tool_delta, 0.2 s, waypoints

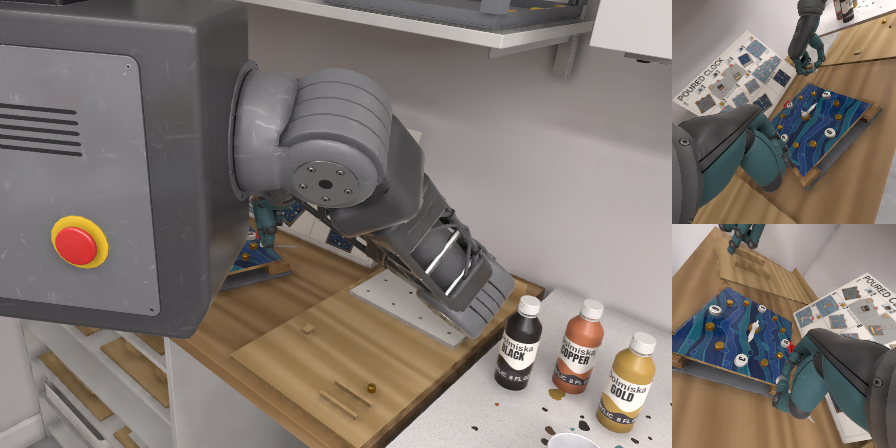R -103 537 973, 1 100 0, -31 1 95, 3, tips 18 31 107, 19 55 109, 6 45 63, -10 43 56. L -364 488 1062, 0 100 1, -96 0 -28, 0, tips 21 -44 80, 18 -48 125, 7 -44 74, -10 -40 66. Base. Camera 1522, 3 45 89, 100 -6 0

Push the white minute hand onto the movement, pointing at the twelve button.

R537543499499501477497t499503497i502491495m500499501r500499501 L500500500500500500500t500500500i500500500m500500500r500500501 B500500500
